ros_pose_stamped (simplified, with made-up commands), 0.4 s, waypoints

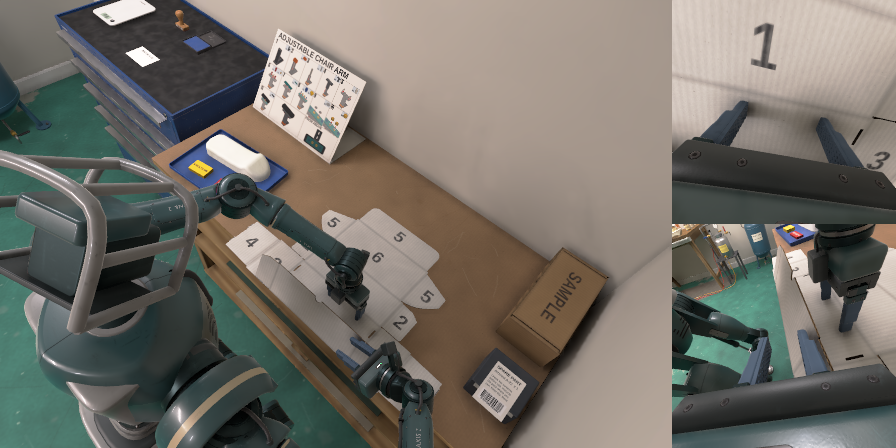R 347 -227 885, 2 90 -44, 100 -3 -3, 35. L 452 -122 816, 1 0 -100, 2 -100 0, 90. Base. Camera 43 -411 1845, 46 38 -80, 70 -71 5
right_pose: {position: {x: 0.3465, y: -0.2267, z: 0.8848}, orientation: {x: -0.614, y: -0.586, z: -0.373, w: 0.376}}
right_gripper: {position: 0.0355}
left_pose: {position: {x: 0.4525, y: -0.1216, z: 0.8158}, orientation: {x: 1.000, y: 0.008, z: 0.003, w: 0.001}}
left_gripper: {position: 0.0896}
base: {forward: 0.0000, left: 0.0000, turn_left: 0.000}

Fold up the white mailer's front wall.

right_pose: {position: {x: 0.4028, y: -0.2268, z: 0.8856}, orientation: {x: -0.599, y: -0.622, z: -0.360, w: 0.354}}
right_gripper: {position: 0.0364}
left_pose: {position: {x: 0.4508, y: -0.1213, z: 0.8031}, orientation: {x: 1.000, y: 0.007, z: 0.000, w: -0.003}}
left_gripper: {position: 0.0900}
base: {forward: 0.0000, left: -0.0001, turn_left: 0.000}
